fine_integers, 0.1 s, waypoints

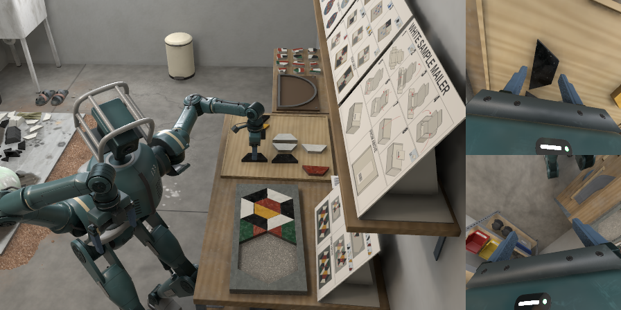R 320 -266 1161, 0 0 -100, 0 100 0, 110. L 211 552 891, -1 0 -100, -57 82 1, 63. Base. Camera 1140 -765 2130, -49 62 -61, 79 61 -3
32024,-26598,116070,-3,31416,9,11000,21057,55204,89080,9369,-29918,-104,6345,0,0,0

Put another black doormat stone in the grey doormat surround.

32016,-26601,116073,-4,31416,11,11000,21048,55209,88683,9304,-29926,-172,6345,36,-37,6
